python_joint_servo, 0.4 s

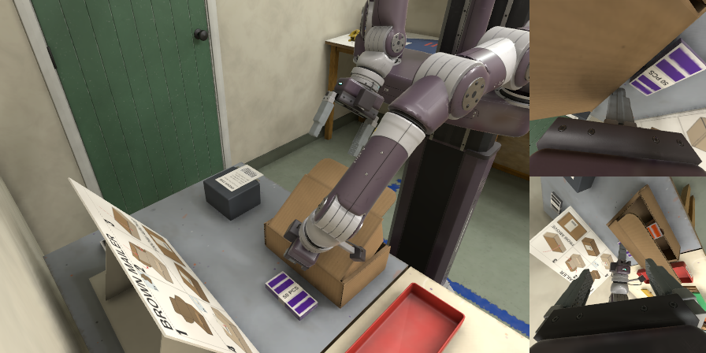R joints -34 16 20 131 47 -28 -75, 415 -45 272, 62 0 -79, -68 51 -53, 94. L joints -9 89 -6 54 -137 -51 91, 574 -13 67, -6 -52 -85, 92 30 -25, 0. Torso joints 838. Base. Camera 960 357 643, -54 -62 -57, -74 67 -3
right.servo_j([-0.590, 0.272, 0.345, 2.293, 0.820, -0.488, -1.308])
right.gripper.move(0.094)
left.servo_j([-0.161, 1.548, -0.105, 0.938, -2.396, -0.883, 1.589])
left.gripper.move(0.000)
torso.move(0.838)
base.move(0.000, 0.000, 0.000)

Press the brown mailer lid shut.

right.servo_j([-0.608, 0.338, 0.469, 2.248, 0.696, -0.594, -1.126])
left.servo_j([-0.161, 1.549, -0.105, 0.936, -2.397, -0.884, 1.590])
